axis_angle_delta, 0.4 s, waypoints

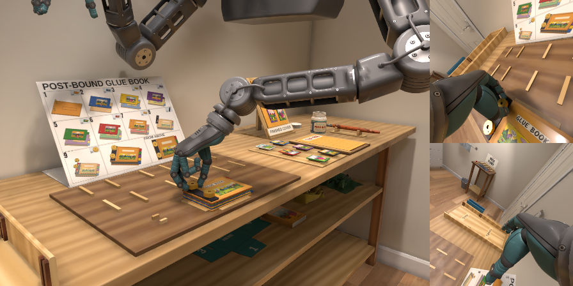R 506 -214 432, 0 0 -100, 100 0 0, 96, tips 15 -12 123, 21 106 124, 4 106 125, -13 107 122. L 378 51 52, 0 1 -100, -85 52 0, 18, tips 15 -31 124, 24 -63 125, 6 -64 125, -10 -41 59. Base. Camera 883 596 333, -71 -67 -24, -69 73 0

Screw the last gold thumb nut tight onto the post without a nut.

right position: 0.0 0.0 0.0; rotation: -0.80 0.38 0.47 0.1
left position: 0.0 0.0 0.0; rotation: -0.01 0.01 -1.00 40.5; gripper: 0.3; thumb: 0.0 -1.2 -0.3; index: -0.1 0.5 -0.2; middle: 0.0 0.6 -0.2; ring: 0.0 -0.1 -0.3
base: 0.0 0.0 0.0
